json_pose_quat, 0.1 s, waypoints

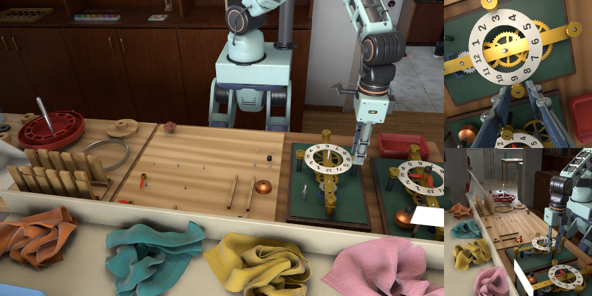R 490 365 103, 0 0 -100, -100 1 0, 32. Base. Camera 1243 196 681, -77 -20 -61, -21 98 -6
{"arm": {"position": [0.490, 0.365, 0.103], "rotation": [0.000, 0.704, -0.710, 0.001], "gripper": 0.032}, "base": [0.000, 0.000, 0.000]}

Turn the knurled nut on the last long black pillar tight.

{"arm": {"position": [0.490, 0.365, 0.104], "rotation": [0.000, 0.911, -0.413, 0.001]}}
